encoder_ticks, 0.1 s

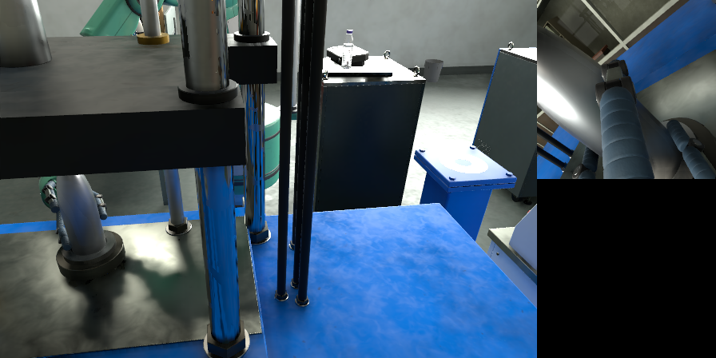R joints 51 13 70 65 103 82 -149, 707 -383 146, 91 41 0, 41 -91 0, 96. Torso joints 163. Camera 1440 -71 644, -86 12 -49, 13 99 0
2629,2192,2842,2792,3215,2985,355,96,163

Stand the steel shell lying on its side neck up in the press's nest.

2629,2193,2833,2802,3213,2982,355,111,163
